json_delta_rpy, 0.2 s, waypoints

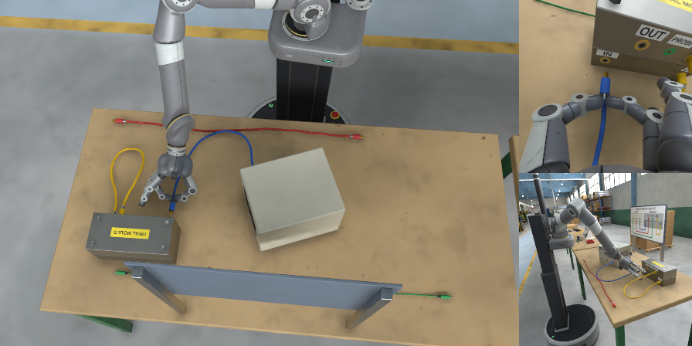R 618 -345 898, 66 -4 -75, 14 -97 18, 3, tips 0 -16 159, 30 95 176, 0 10 161, -30 95 176. Base. Camera 1115 97 2408, -39 -11 -91, -19 98 -3

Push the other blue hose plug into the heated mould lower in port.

{"arm": {"position": {"x": 14.7, "y": 2.2, "z": -12.2}, "rotation": {"roll": 0.0, "pitch": 0.0, "yaw": 1.0}, "grip": 0.00, "thumb": {"thumb_x": 0.0, "thumb_y": 15.9, "thumb_z": -10.2}, "index": {"index_x": 0.0, "index_y": -0.3, "index_z": 0.1}, "middle": {"middle_x": 0.0, "middle_y": -25.0, "middle_z": -17.2}, "ring": {"ring_x": 0.0, "ring_y": -0.3, "ring_z": 0.1}}, "base": {"forward": 0.1, "left": 0.0, "turn_left": 0.0}}
